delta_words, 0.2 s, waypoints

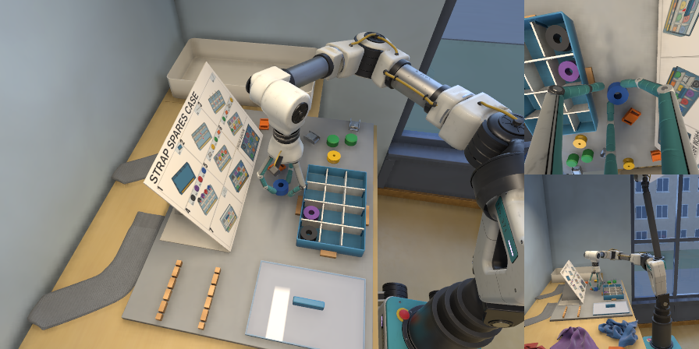R 35 751 537, 0 100 0, -64 0 77, 39, tips 0 -23 198, 25 11 198, -25 11 199. Base. Camera 816, -3 79 61, 100 3 0

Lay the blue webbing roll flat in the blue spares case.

R right 41 up 29 away 17 close 15t500500500i493499499m507499499 B500500500
